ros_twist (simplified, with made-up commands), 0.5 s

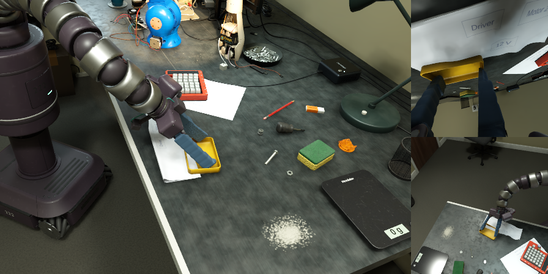R 820 -113 31, 48 48 -73, -60 79 12, 95. Camera 1068 -871 713, -23 73 -65, 93 36 8

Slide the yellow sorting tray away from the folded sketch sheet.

twist: {linear: {x: 0.030, y: -0.027, z: 0.000}, angular: {x: 0.00, y: 0.00, z: -0.15}}
gripper: {position: 0.097}
